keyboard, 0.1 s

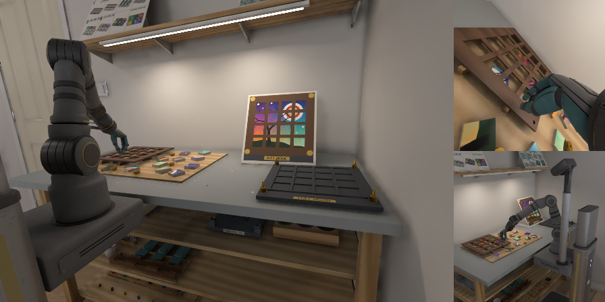R -494 197 999, -1 100 -1, 38 1 93, 0, tips 13 34 104, 18 51 105, 4 43 105. Base. Camera 273, -1 22 98, 100 6 0

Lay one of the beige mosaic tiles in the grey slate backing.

> a3 s2 q6 z25 thumb 0 -6 0 index 0 6 0 middle 0 5 0
